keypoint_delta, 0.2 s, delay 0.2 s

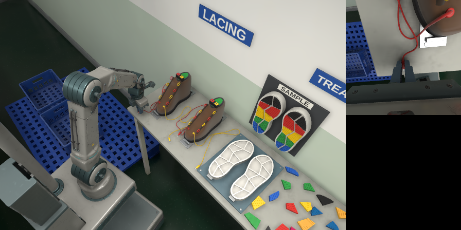R -174 1018 810, 0 100 1, 66 0 -75, 6. Camera 1034, 0 79 61, 100 0 0

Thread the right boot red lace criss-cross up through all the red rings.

R500501500490500511510500488
